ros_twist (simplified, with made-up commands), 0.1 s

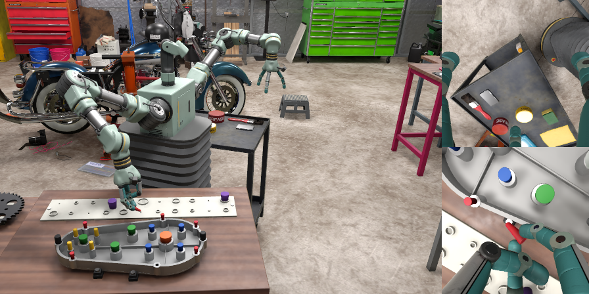R 161 -583 1110, 26 -7 -96, -89 -40 -21, 22, tips 0 28 102, 13 6 147, -13 7 148. L 413 435 1299, 0 0 -100, 0 -100 0, 142, tips 0 82 147, 71 -41 147, -71 -41 147. Base. Camera 840 -1623 1909, -29 86 -42, 94 33 1

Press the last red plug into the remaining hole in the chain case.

right_twist: {linear: {x: 0.101, y: -0.090, z: 0.011}, angular: {x: -0.41, y: 0.35, z: 0.42}}
right_gripper: {position: 0.020}
right_thumb: {thumb_x: 0.000, thumb_y: 0.000, thumb_z: 0.000}
right_index: {index_x: 0.000, index_y: 0.000, index_z: 0.000}
right_middle: {middle_x: 0.000, middle_y: 0.000, middle_z: 0.000}
left_twist: {linear: {x: 0.002, y: -0.005, z: 0.001}, angular: {x: 0.00, y: 0.00, z: 0.00}}
left_gripper: {position: 0.142}
left_thumb: {thumb_x: 0.000, thumb_y: 0.000, thumb_z: 0.000}
left_index: {index_x: 0.000, index_y: 0.000, index_z: 0.000}
left_middle: {middle_x: 0.000, middle_y: 0.000, middle_z: 0.000}
cmd_vel: {linear: {x: 0.000, y: 0.000}, angular: {z: 0.00}}
